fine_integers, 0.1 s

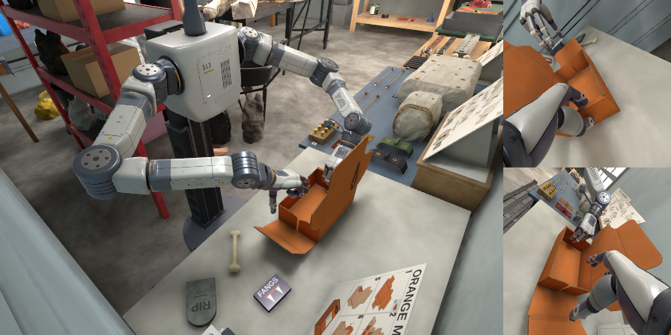R 532 -147 938, 19 11 -98, 27 95 16, 96, tips 15 -12 123, 24 105 124, 6 106 125, -10 40 66, -22 39 59. L 547 108 829, 0 -8 -100, 0 100 -8, 4, tips 15 -37 123, 23 -55 124, 7 -56 123, -10 -43 55, -22 -41 51. Base. Camera 838 -639 1555, -51 56 -65, 77 64 -5
53192,-14730,93752,4283,29342,2082,9600,1525,-1190,12296,2382,10514,12450,624,10554,12502,-999,4007,6582,-2169,3888,5943,54709,10806,82936,13,31387,-1214,375,1519,-3711,12333,2308,-5539,12424,686,-5632,12343,-1006,-4320,5481,-2213,-4134,5096,0,0,0

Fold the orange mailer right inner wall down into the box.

52542,-20594,94692,5193,29386,4306,8904,1525,-290,12496,2379,10035,12538,624,10354,12502,-1004,4006,6582,-2147,3889,5955,54569,10934,81736,-16,31559,-1086,0,1846,-6446,11116,2119,-4498,12005,579,-4684,11891,-994,-4267,5564,-2169,-4137,5116,8,2,-2
